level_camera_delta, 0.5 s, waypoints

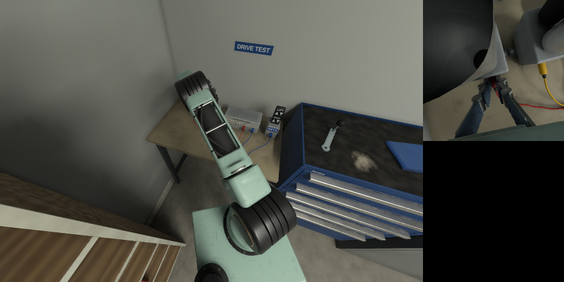R -111 656 734, 10 97 23, 94 -1 -35, 14. Camera 713, 0 79 61, 100 0 0

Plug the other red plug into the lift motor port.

R498500498503499499486
